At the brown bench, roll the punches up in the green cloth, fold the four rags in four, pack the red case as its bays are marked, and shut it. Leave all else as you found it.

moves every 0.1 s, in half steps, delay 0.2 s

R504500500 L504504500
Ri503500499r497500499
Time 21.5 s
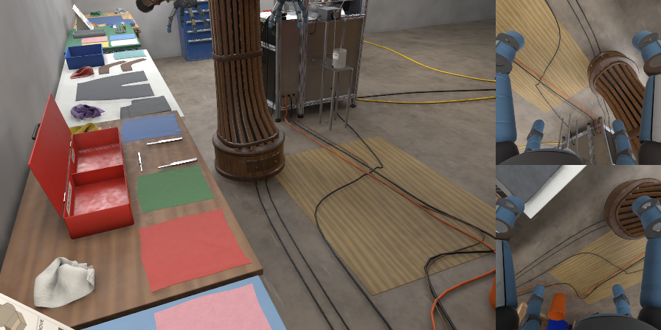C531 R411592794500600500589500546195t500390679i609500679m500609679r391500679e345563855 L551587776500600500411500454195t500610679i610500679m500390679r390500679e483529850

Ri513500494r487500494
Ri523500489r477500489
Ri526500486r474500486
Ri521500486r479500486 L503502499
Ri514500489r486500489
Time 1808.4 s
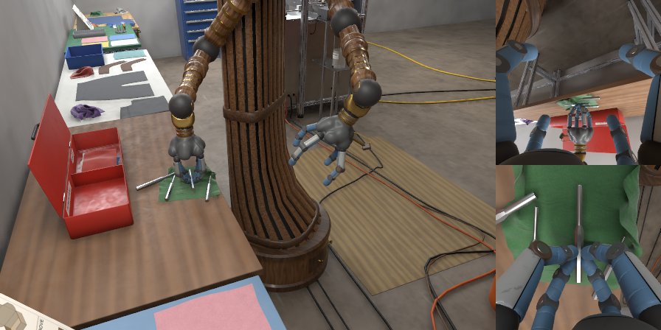C531 R441679534500600500585500448010t500486677i515504677m503515677r487496677e454587635 L547653514449586510545537419159t500589679i590500679m500410679r410500679e587561607

R499506504
R501508503
R501506503
hold
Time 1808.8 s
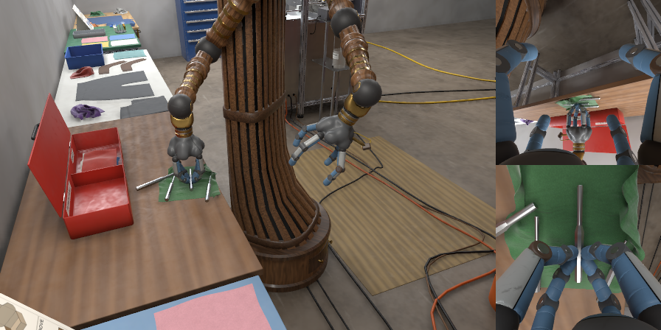C531 R440680536500600500583500444009t500486677i515504677m503515677r487496677e456587637 L547653514449586510545537419159t500589679i590500679m500410679r410500679e587561607

hold
R499502502t500506497i489496494m497490494r510504494
R499500502t500498499i498496498m497498498r501504498
R501500503t500490501i508496501m497508501r490504501
R501500503t500487502i512496502m497511502r487504502
Rt500488503i513497503m497512503r486503503
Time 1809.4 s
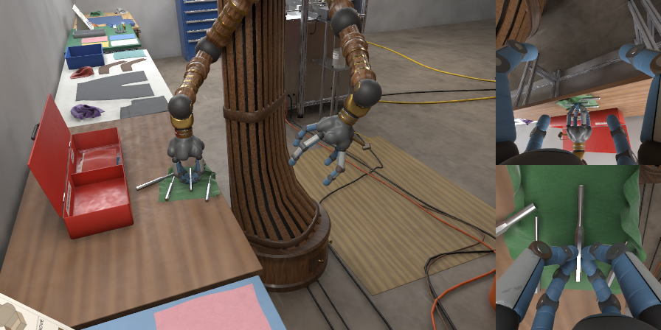C531 R440680535500600500583500444010t500486677i515504677m503515677r487496676e456588636 L547653514449586510545537419159t500589679i590500679m500410679r410500679e587561607

Rt500495502i507499502m499507502r493501502
Rt500499500i502500500m500502500
Rt500500499m500501500
R499492502t500499500i501500500r499500500
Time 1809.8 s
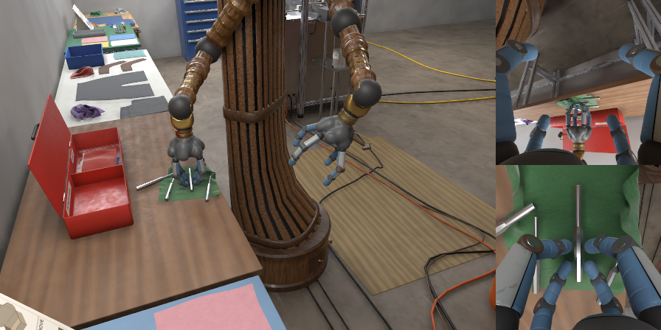C531 R440680535500600500583500444035t500473679i527500679m500527679r473500679e456588636 L547653514449586510545537419159t500589679i590500679m500410679r410500679e587561607

R499482502t500499500i501500500
R500478500t500498500i502500500m500502500r498500500
R500478500t500499500i501500500m500501500r499500500
R514480490500504500500t500497500i503500500m500503500r497500500
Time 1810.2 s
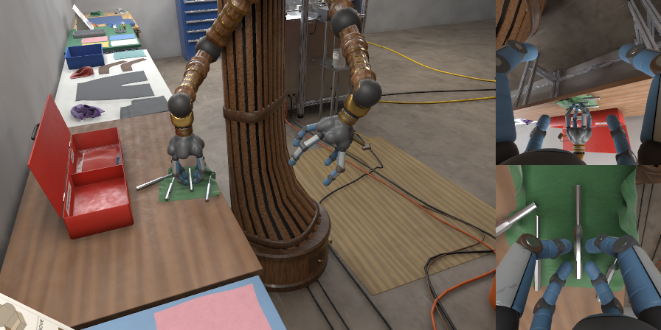C531 R441679535500600500583500444036t500472679i528500679m500528679r472500679e456587637 L547653514449586510545537419159t500589679i590500679m500410679r410500679e587561607

R531482480500508500500t500499500i501500500m500501500r499500500
R544484474500510500500t500496500i504500500m500504500r496500500
R547486471500510500500t500499500i501500500m500501500r499500500
R545486472500510500500t500496500i504500500m500505500r496500500
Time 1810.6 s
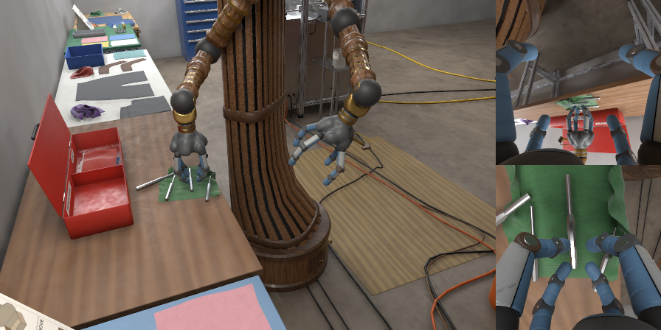C531 R445674532500600500581500441041t500470679i530500679m500530679r470500679e456588635 L547653514449586510545536419159t500589679i590500679m500410679r410500679e587561607

R543484471500510500500
R529488481500508500500i503500500m500503500
R513496494
hold
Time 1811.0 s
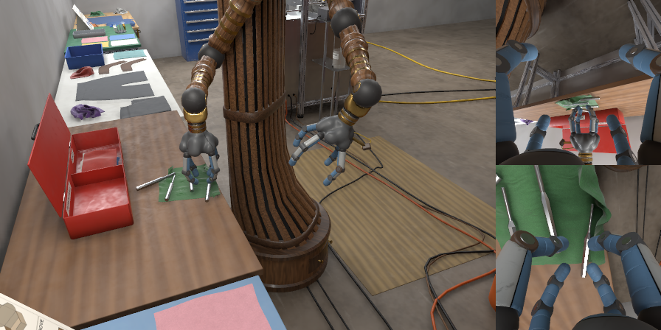C531 R455671525500600500576500435049t500466679i534500679m500534679r466500679e459592630 L548653514449586510545537419159t500589679i590500679m500410679r410500679e587561607

hold
R501506496498502499500t500501500i499500500m500499500r502500500
R506512489500504500500t500502499i497500499m500497499r504500499
R507516486500506500500t500506498i492500497m500491497r509500497
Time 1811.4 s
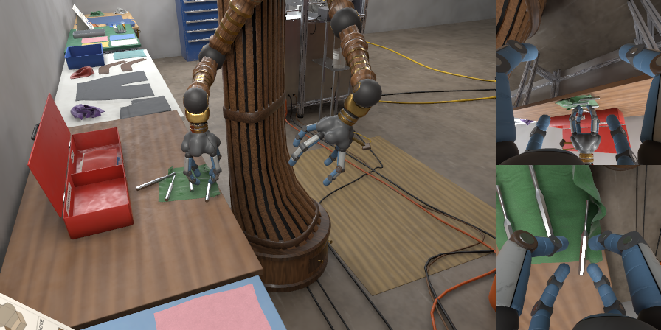C531 R455671525500600500575500434050t500465679i535500679m500535679r466500679e460593629 L547653514449586510545537419159t500589679i590500679m500410679r410500679e587561607

R506516485500506500500t500504500i496500500m500495500r504500500
R507516486500504500500i497500501m500497501r502500501
R506514489500504500500t500500501i502500501m500502501r498500501
R502514494t500502499i496500498m500496498r505500498
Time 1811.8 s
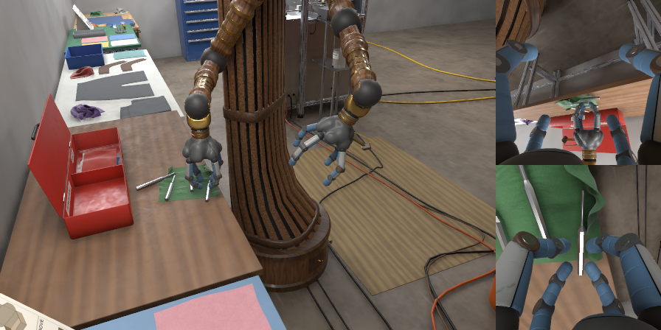C531 R457675521500600500573500431039t500470678i529500678m500529678r472500678e462596626 L548653514449586510545537419159t500589679i590500679m500410679r410500679e587561607

R500512500t500501500i498500500m500499500r501500500
R499514502t500501500i498500500m500498500r502500500
R499514502t500504498i494500497m500494497r506500497
R499514502t500509496i487500494m500487494r513500494
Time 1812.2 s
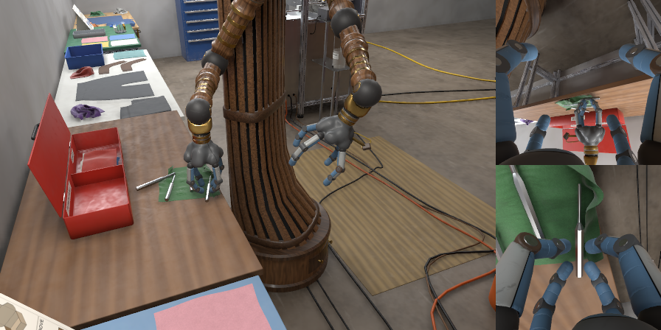C531 R458678520500600501572500430037t500471678i528500678m500527678r473500678e463597623 L548653514449586510545537419159t500589679i590500679m500410679r410500679e587561607

R499512504t500499501i501500501m500501501r499500501
Rt500500501i500500501m500499500r501500500
Rt500501500i499500500m500499500r501500500
R499500502t500498501i505500502m500506503r494500502
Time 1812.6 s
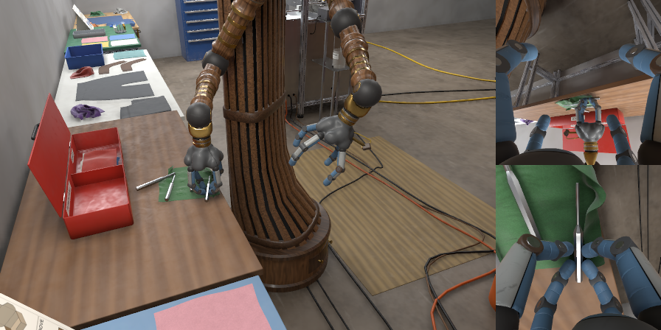C531 R458681520500600500572500430027t500475677i522500676m500522676r479500676e463598623 L548653514449586510545537419159t500589679i590500679m500410679r410500679e587561607

Rt500497502m500508504r493500503
Rm499508504r492500504
Rm499505502r497500501
Rt500505500i497500501m500497501r504500500
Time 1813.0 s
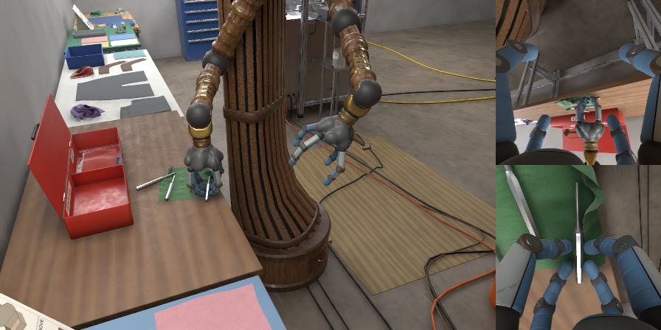C531 R457682520500600500572500430033t500473679i526500678m500525678r474500678e463598623 L548653514449586510545537419159t500589679i590500679m500410679r410500679e587561607

Rr506500500
Rt500505500i496500500m500496500
Rt500505500i495500500m500495500r506500500
Rt500505500i495500500m500495500r506500499
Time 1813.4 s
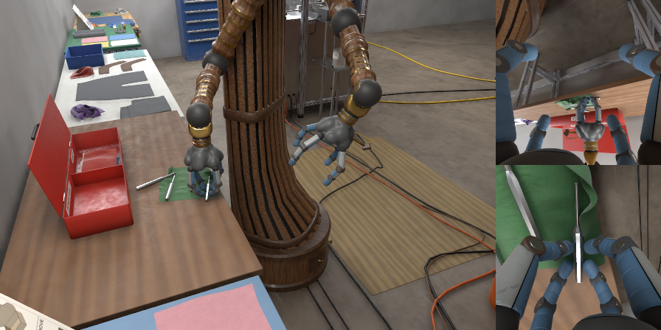C531 R458681520500600500572500430027t500477679i525500679m500524679r475500679e463598623 L548653514449586510545537419159t500589679i590500679m500410679r410500679e587561607

Rt500501500i495500500m499500500r507500499
Rt500505498i494500497m500494497r508500497
Rt500510495i487500493m500487493r513501493
Rt500514493i482499490m500481490r518501489
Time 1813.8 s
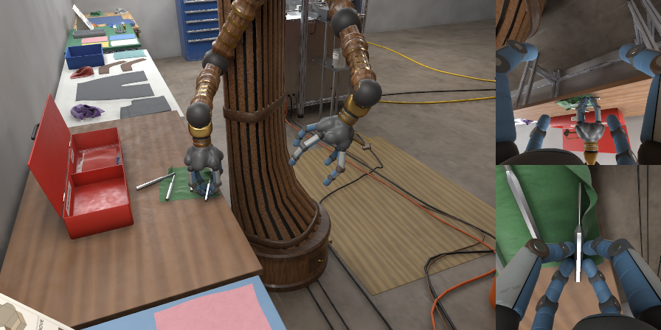C531 R458681520500600500572500430023t500479680i522500680m500522679r479499680e463598623 L548653514449586510545537419159t500589679i590500679m500410679r410500679e587561607

hold
Rm497486493r513503493
Rt500506496i492496496m496493496r506504497
Rt500507496i491496496m496492496r507504497
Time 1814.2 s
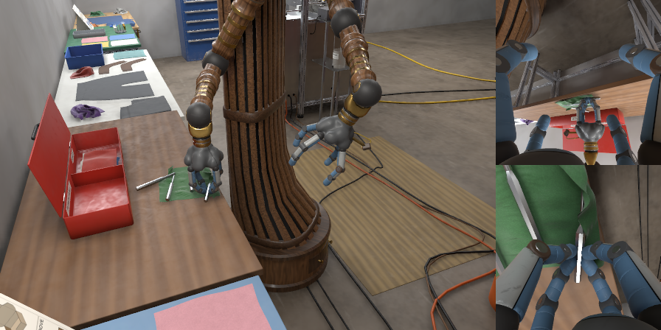C531 R458681520500600500572500430012t500483678i516504676m504515676r487496676e463598623 L548653514449586510545537419159t500589679i590500679m500410679r410500679e587561607

Ri490496495m496491495r508504496
hold
R499500504
R497496503
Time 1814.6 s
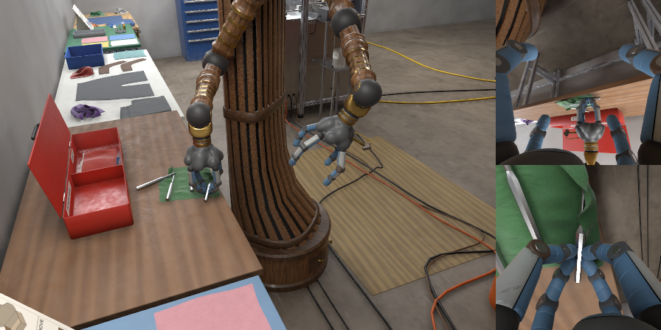C531 R458681520500600500572500430012t500483678i516504677m504515676r487496676e463598623 L548653514449586510545537419159t500589679i590500679m500410679r410500679e587561607

R494494504498498499500t500508496m496490495r509504495
R494490504498496499500i489496494m497489494r511504494
R493488506500494500500
R491490507500492500500t500508496m496488494
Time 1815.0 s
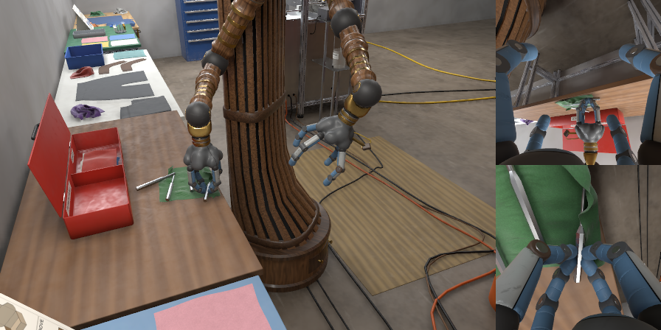C531 R457681520500600500572500431011t500485677i516504677m504515676r487496676e463597623 L547653514449586510545537419159t500589679i590500679m500410679r410500679e587561607

R488494510500492500500
R486492510500492500500
R488492508500492500500
R493496506
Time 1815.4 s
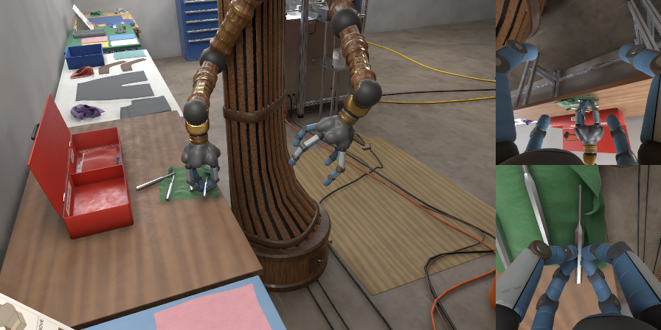C531 R455679521500600500576500435009t500486677i516504677m504515677r487496676e461596624 L548653514449586510545537419159t500589679i590500679m500410679r410500679e587561607

hold
hold
hold
R491498518498496499500
R482498532498492499500
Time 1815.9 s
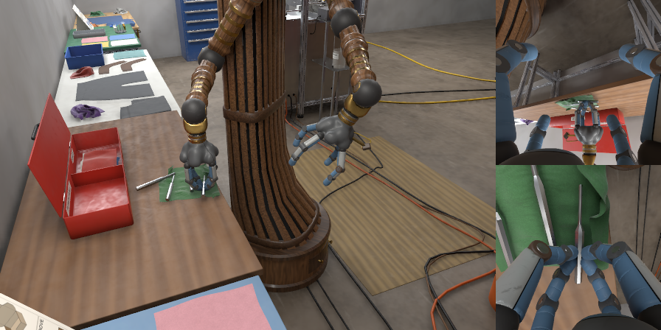C531 R454679522500600500578500437009t500486677i516504677m504515677r487496676e459594625 L547653514449586510545537419159t500589679i590500679m500410679r410500679e587561607

R478496537500492500500
R479496535500492500500e493488523
R486500531500494500500
R491502529
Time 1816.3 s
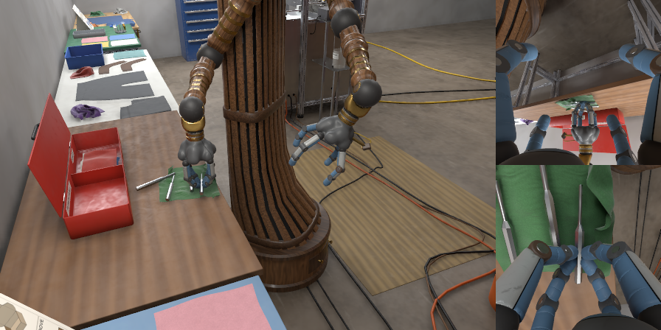C531 R451679526500600500580500441009t500486677i516504677m504515677r487496676e458592630 L547653514449586510545537419159t500589679i590500679m500410679r410500679e587561607

R497500525500498500500
R495500524
R497500525500498500500e491484514
R497500525e482480513
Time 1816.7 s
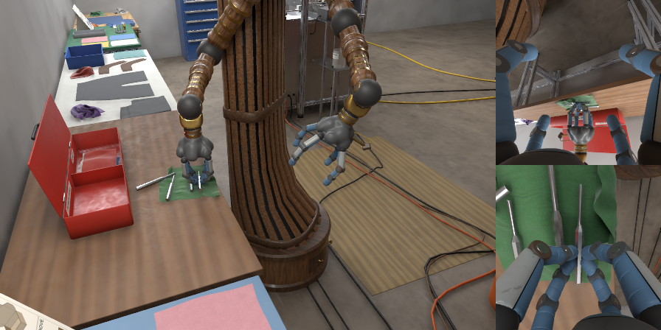C531 R449679532500600500582500443009t500486677i516504677m504515677r487496676e457590635 L548653514449586510545537419159t500589679i590500679m500410679r410500679e587561607

R496502516e487488506
R497506507
R499506502
R502506501
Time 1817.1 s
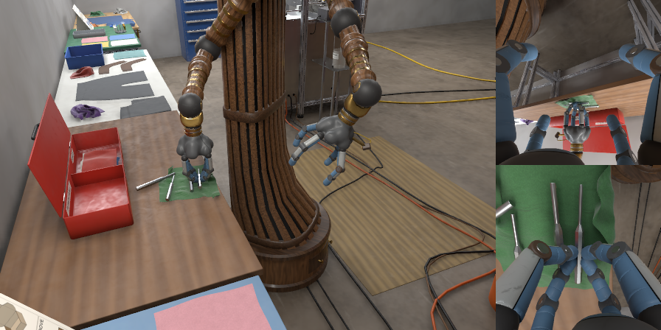C531 R448680536500600500583500444009t500486677i516504677m504515677r487496677e455586638 L547653514449586510545537419159t500589679i590500679m500410679r410500679e587561607

R501504503
hold
hold
Rt500506496
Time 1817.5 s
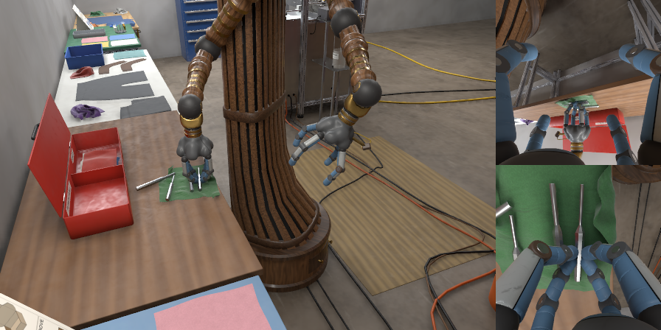C531 R448681536500600500583500444009t500486677i516504677m504515677r487496676e455586638 L547653514449586510545537419159t500589679i590500679m500410679r410500679e587561607

R499500502t500502498i493496496m496493496r505504496
Rt500495501i502496500m496503500r496504500
Rt500490502i508496502m496509502r489504502
Rt500489502i510496502m497510502r489504503
Rt500491502i509497503m498510503r491502503
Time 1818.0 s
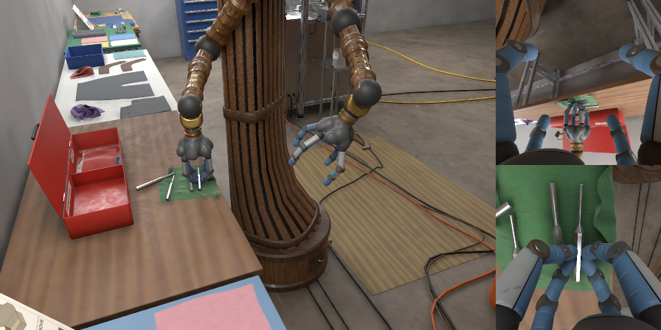C531 R448681536500600500583500444013t500484677i517503677m502516677r484497676e455586638 L547653514449586510545537419159t500589679i590500679m500410679r410500679e587561607

Rt500496501i505499501m499504501r496501501
Rt500499501i501500500m500501500r499500500
Rt500501500i499501500
R501498503498500506500
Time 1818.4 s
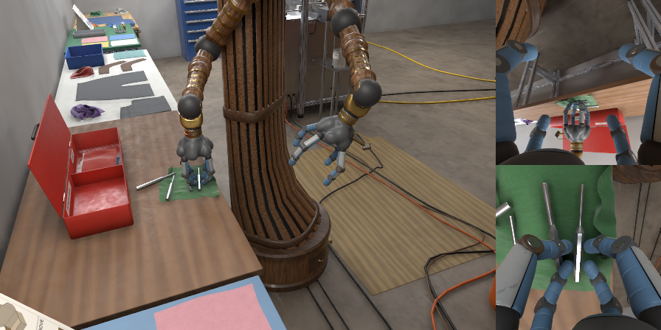C531 R448681536500600500583500444032t500474679i526499679m499526679r475500679e455586638 L547653514449586510545537419159t500589679i590500679m500410679r410500679e587561607

R503496503496500518500e496494505
R505496504495500526500i501500500m500501500r499500500e492490505
R507496505496500528500i501500500
R507496505496500528500t500499500e497498501
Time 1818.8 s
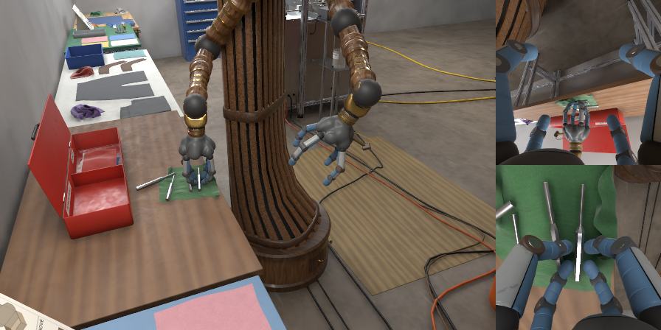C531 R448680536492600498583506444031t500475679i525500679m500525679r475500679e455586639 L547653514449586510545537419159t500589679i590500679m500410679r410500679e587561607

R506496502493500530500e493496497
R505496504493500530500i501500500m500501500r499500500
R505496504494500528500t500499500
R501496503496500522500
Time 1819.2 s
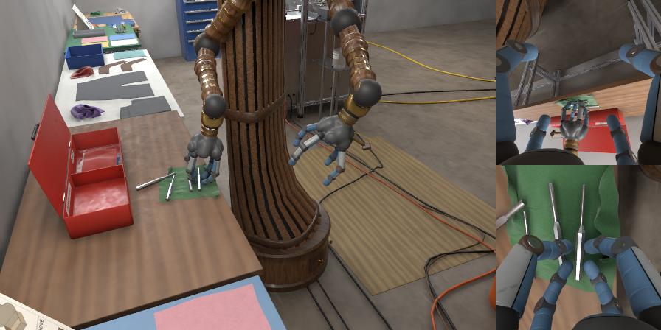C531 R449680537470595494580521443032t500474679i526500679m500526679r474500679e454584640 L548653514449586510545537419159t500589679i590500679m500410679r410500679e587561607

R496498500
R490498498
R485498499
R485500501
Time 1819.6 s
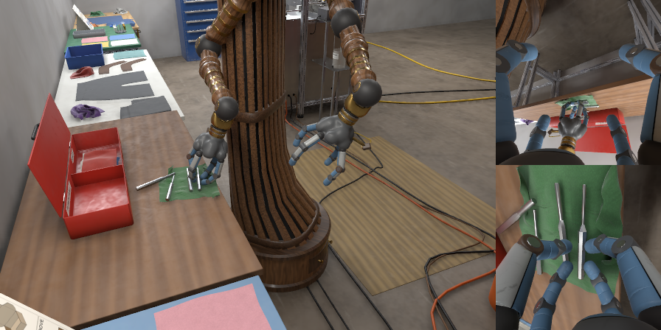C531 R448679536458591492576530443034t500473679i527500679m500527679r474500679e456586640 L548653514449586510545537419159t500589679i590500679m500410679r410500679e587561607

R487500501
R487498500
R487498500
R489500500
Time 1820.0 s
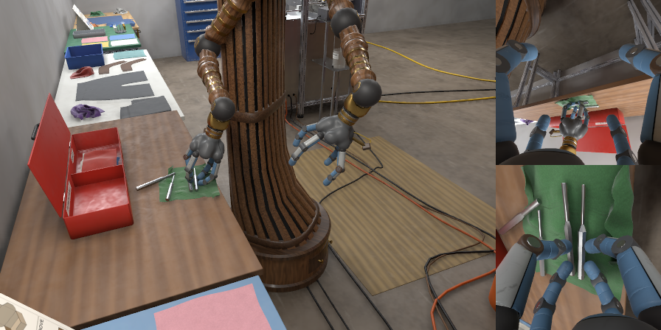C531 R445679536459591492576530443034t500473679i527500679m500527679r474500679e455585640 L547653514449586510545537419159t500589679i590500679m500410679r410500679e587561607

hold
hold
hold
R501488503
R503480503
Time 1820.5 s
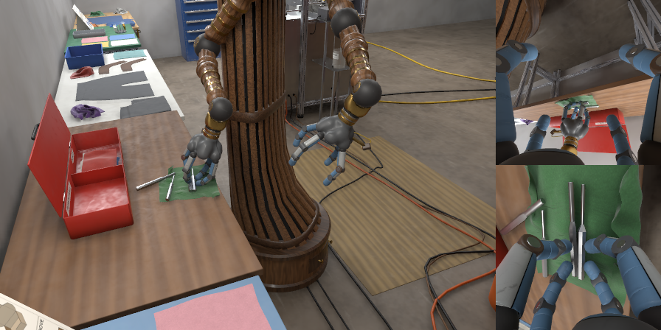C531 R444679535459591492576530443034t500473679i527500679m500527679r474500679e454585639 L547653514449586510545537419159t500589679i590500679m500410679r410500679e587561607

R502476505
R499478502
R483482494502504490500
R466486483503508482500r499500500
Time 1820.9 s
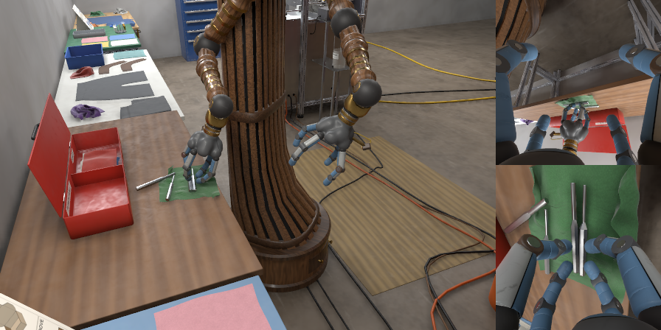C531 R444676536459591492576530443034t500473679i527500679m500527679r474500679e454584640 L547653514449586510545537419159t500589679i590500679m500410679r410500679e587561607

R457488478502508477500m500501500
R457488478502508477500
R458488480502510477500
R460490481502510477500t500499500i501500500r499500500
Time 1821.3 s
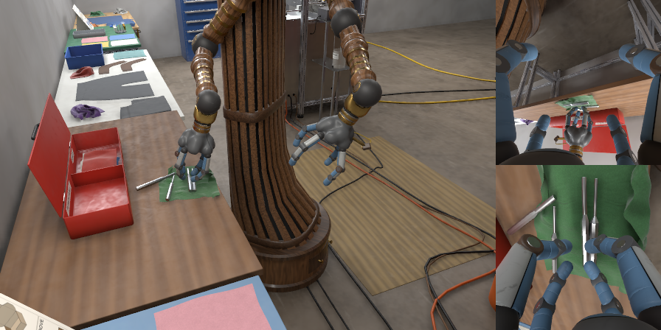C531 R439673532469595495577522440034t500473679i527500679m500527679r473500679e452584638 L548653514449586510545537419159t500589679i590500679m500410679r410500679e587561607

R465496480501508479500
R468504482500508483500
R468508484501510485500
R470510484500510487500
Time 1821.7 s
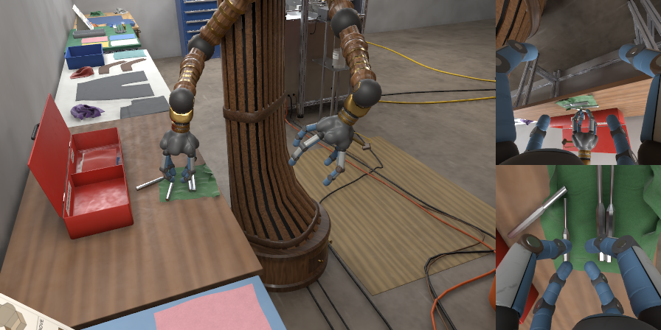C531 R432671528483599498575512435036t500473679i527500679m500528679r472500679e449584631 L547653514449586510545536419159t500589679i590500679m500410679r410500679e587561607

R470510482499508487500
R471510485499508487500
R483512494499506491500
R494514498
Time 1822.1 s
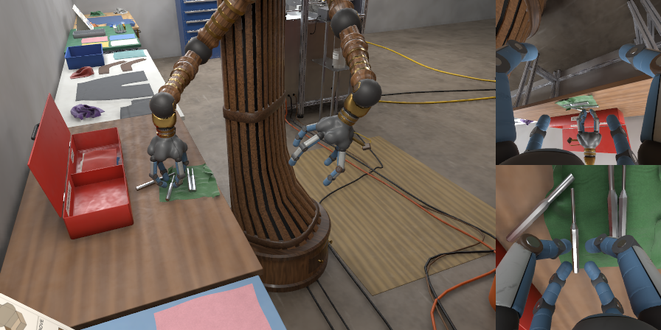C531 R425674523496600500571503430036t500472679i528500679m500528679r472500679e447585624 L547653514449586510545536419159t500589679i590500679m500410679r410500679e587561607

R499514502
R501514503
R501510503
hold
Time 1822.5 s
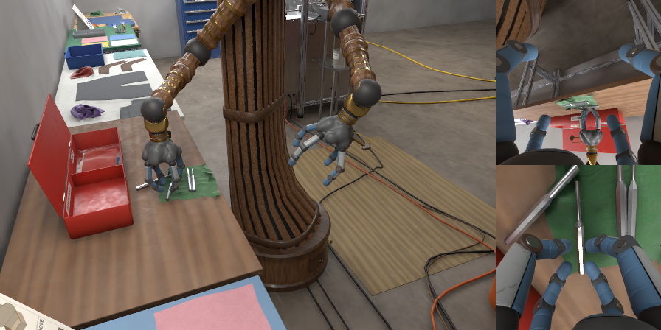C531 R422677522500600500569500428036t500472679i528500679m500528679r472500679e447586622 L547653514449586510545536419159t500589679i590500679m500410679r410500679e587561607

hold
hold
R500502504500498500500
R500506504500496500500
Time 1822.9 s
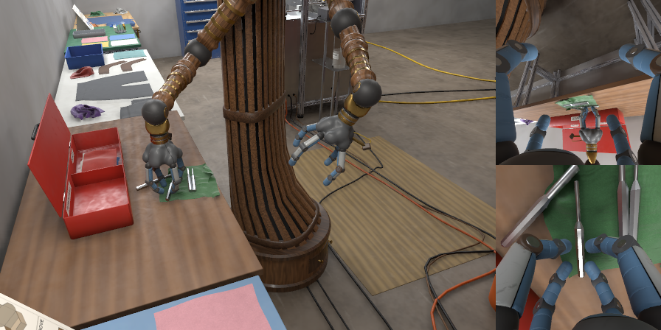C531 R422679522500600500569500428036t500472679i528500679m500528679r472500679e447586621 L547653514449586510545537419159t500589679i590500679m500410679r410500679e587561607

R499506502500496500500
R499506502500496500500
R501508503500496500500
R501508503
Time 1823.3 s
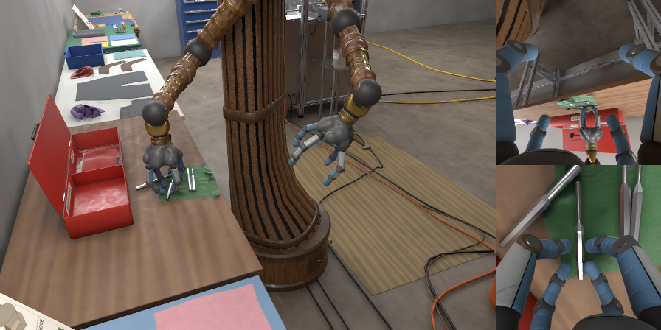C531 R423680522500600500571500430036t500472679i528500679m500528679r472500679e447586621 L547653514449586510545537419159t500589679i590500679m500410679r410500679e587561607

R501504503500498500500
hold
hold
Rt500503500i497500500m500497500r502500500
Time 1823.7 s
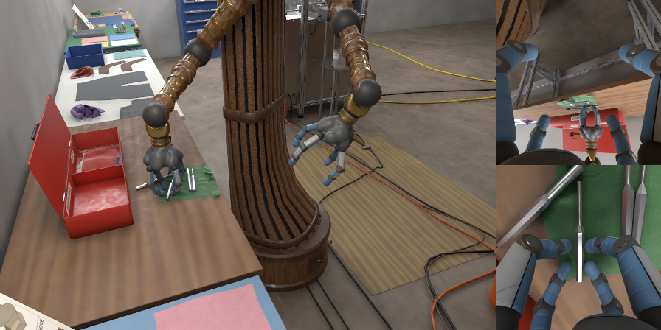C531 R423681522500600500573500431036t500472679i528500679m500528679r472500679e447586621 L547653514449586510545537419159t500589679i590500679m500410679r410500679e587561607

Rt500505500i495500500m500495500r504500500
Rt500505500i495500500m500495500r504500500
Rt500505500i495500500m500494500r504500500
Rt500505500i494500500m500494500r505500500
Rt500501499m500494499
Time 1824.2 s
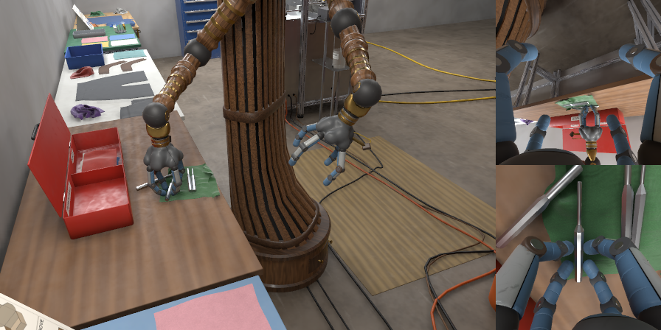C531 R423681522500600500573500431027t500477679i524500679m500524679r475500679e447586621 L547653514449586510545537419159t500589679i590500679m500410679r410500679e587561607

Rt500500499i499500499m500499499r502500500
Rt500506497i492500496m500492496r506500497
Rt500511496i486500493m500486493r512500494
R499500502t500513494i481499490m499481490r517500491
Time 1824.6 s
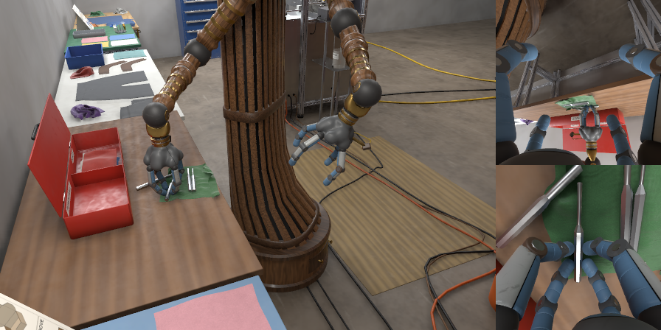C531 R423681522500600500573500431024t500478679i522500680m500521680r478500679e447586621 L548653514449586510545537419159t500589679i590500679m500410679r410500679e587561607

Ri483498491r515501492
Rm497485492
Rr508504495
Ri488496493m498488493
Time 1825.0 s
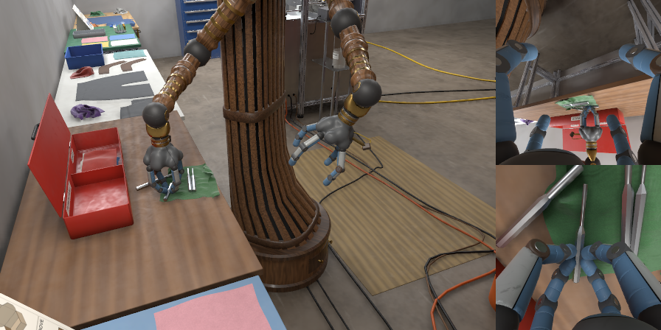C531 R423681522500600500573500431012t500483677i515504677m502515677r486495675e447586621 L547653514449586510545537419159t500589679i590500679m500410679r410500679e587561607

hold
hold
R499498502
R501494503
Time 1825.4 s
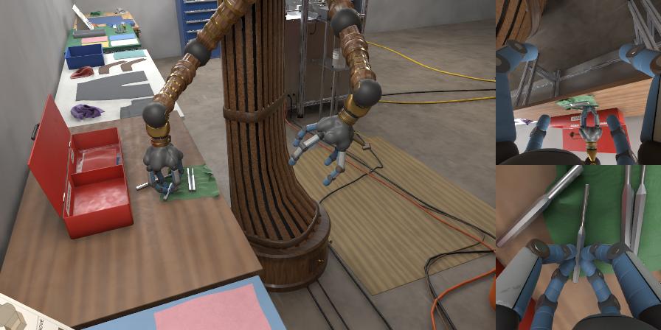C531 R423681522500600500573500431012t500484677i515504676m502515677r485495675e447586621 L547653514449586510545537419159t500589679i590500679m500410679r410500679e587561607

R501490503
R501488503
R499486502
R500486504
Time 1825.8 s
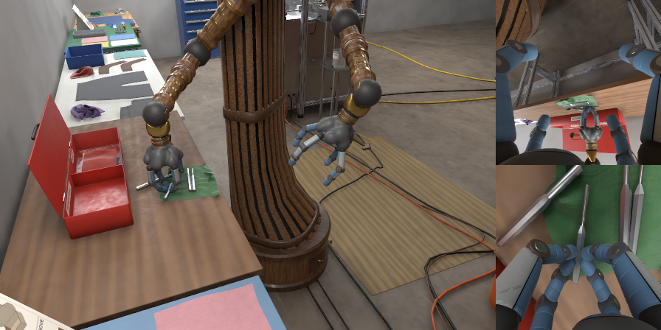C531 R423680522500600500573500431011t500484677i515504676m502515676r485495675e447586621 L547653514449586510545537419159t500589679i590500679m500410679r410500679e587561607

R508490512500496500500
R516494519500492500500
R519496524500492500500
R519494524498492499500e510502519
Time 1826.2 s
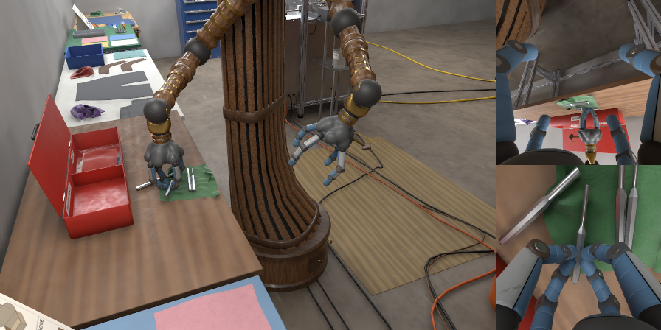C531 R424678523500600500574500433011t500484677i515504676m502515676r485495675e446585623 L547653514449586510545537419159t500589679i590500679m500410679r410500679e587561607

R519496524498492499500
R518496522500492500500
R512500519502492501500
R507502515501494498500
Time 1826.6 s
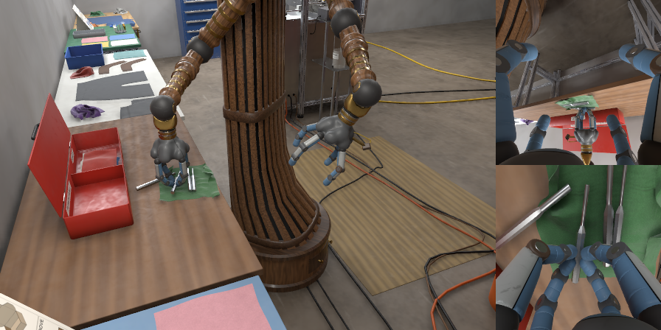C531 R428678528500600499578500437011t500484677i515504676m502515676r485495675e448585628 L547653514449586510545537419159t500589679i590500679m500410679r410500679e587561607

R506502513501494498500
R506502513500494500500r509505495
R505502515500494500500
R503502514500494500500
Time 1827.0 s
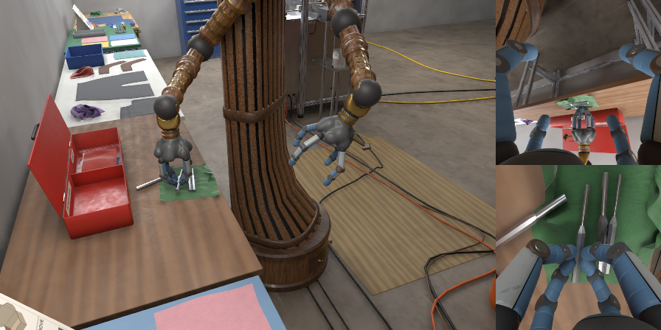C531 R430678531500600500581500442011t500484677i515504676m502515676r485495675e448584631 L547653514449586510545537419159t500589679i590500679m500410679r410500679e587561607

R503504510
R500506504
R500506500
R500506500
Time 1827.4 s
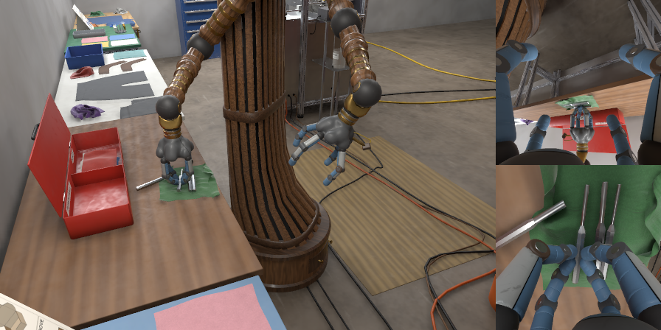C531 R431679533500600500583500444011t500484677i515504676m502515676r486495675e449583633 L547653514449586510545537419159t500589679i590500679m500410679r410500679e587561607

hold
hold
hold
hold
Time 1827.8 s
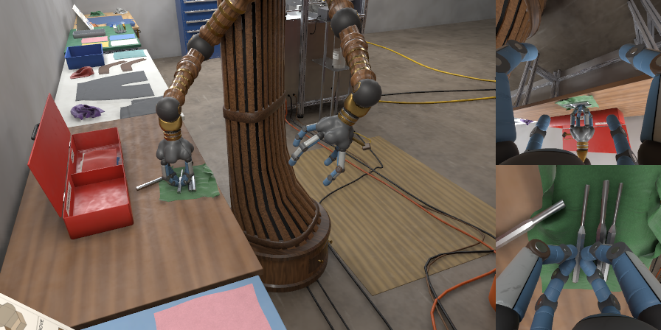C531 R431681533500600500583500444011t500484677i515504676m502515676r485495675e449584632 L547653514449586510545537419159t500589679i590500679m500410679r410500679e587561607

hold
R499500502498502499500t500506497i491497495m498491495r508504495
Rt500502499i496499498m499496498r503502498
R501500503500502500500t500499500i501500500m500501500r499500500
Rt500499500m500501500
